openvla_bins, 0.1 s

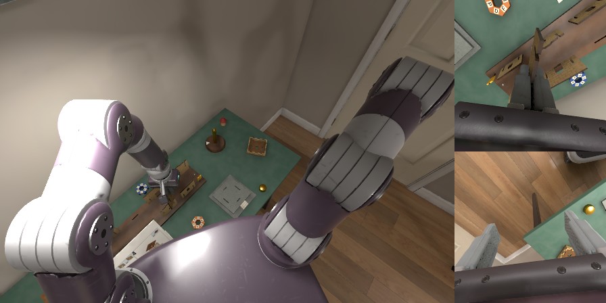R 380 67 789, 0 54 84, -94 28 -18, 94. L -212 143 816, -1 54 84, -100 3 -3, 8. Base. Camera 1751, 0 -54 -84

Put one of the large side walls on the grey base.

128 128 128 128 128 128 255 145 127 134 128 122 116 1 128 128 128
